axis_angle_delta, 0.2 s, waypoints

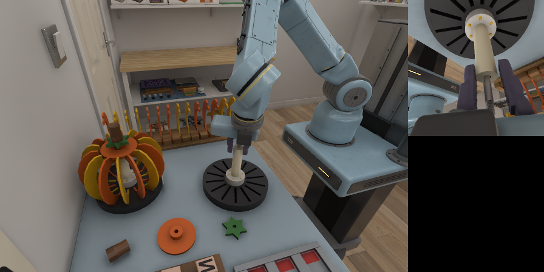R 488 135 981, -10 -17 -98, 87 -50 0, 26. Camera 705 519 1311, -24 -79 -56, -96 28 1

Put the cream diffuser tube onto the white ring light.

position: 0.0 0.0 0.0; gripper: 3.4
